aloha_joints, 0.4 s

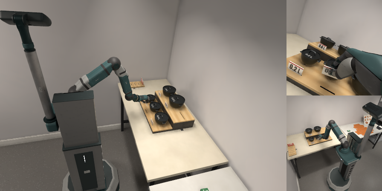R joints 76 52 113 -46 19, 234 -588 128, 30 -36 -88, -4 -93 37, 0, tips 15 40 124, 21 52 126, 4 55 125. Torso joints 753. Base. Camera -1057 -132 1151, 78 -26 -57, -27 -96 7
[1.325, 0.903, 1.965, -0.794, 0.339, 0.00, 0.015, 0.040, 0.124, 0.021, 0.052, 0.126, 0.004, 0.055, 0.125, 0.753, 0.000, 0.000, 0.000]

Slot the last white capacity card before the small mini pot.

[1.359, 0.961, 1.947, -0.816, 0.392, 0.00, 0.016, 0.051, 0.120, 0.020, 0.044, 0.123, 0.004, 0.051, 0.123, 0.753, 0.000, 0.000, 0.000]
